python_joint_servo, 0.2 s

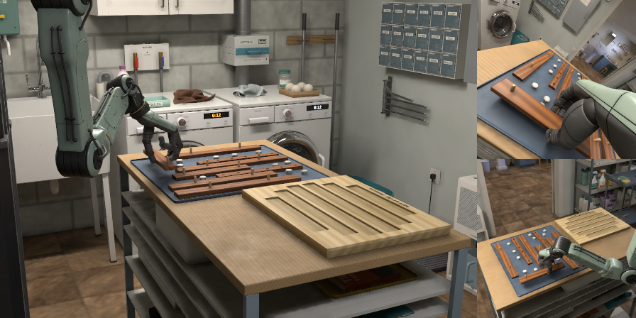R joints -62 0 118 -30 -94 47, 364 351 61, 0 0 -100, 99 12 0, 35, tips 19 29 149, 31 83 150, 9 82 150, -13 48 73. Torso joints 735. Base. Camera 27 -1492 568, 30 92 -27, 95 -31 0
arm.servo_j([-1.089, -0.002, 2.064, -0.518, -1.643, 0.819])
arm.gripper.move(0.035)
arm.move_thumb(0.019, 0.029, 0.149)
arm.move_index(0.031, 0.083, 0.150)
arm.move_middle(0.009, 0.082, 0.150)
arm.move_ring(-0.013, 0.048, 0.073)
torso.move(0.735)
base.move(0.000, 0.000, 0.000)

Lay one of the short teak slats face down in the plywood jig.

arm.servo_j([-0.988, 0.009, 2.143, -0.482, -1.682, 0.694])
arm.gripper.move(0.020)
arm.move_thumb(0.021, 0.047, 0.144)
arm.move_index(0.030, 0.074, 0.148)
arm.move_middle(0.008, 0.073, 0.147)
arm.move_ring(-0.013, 0.049, 0.072)
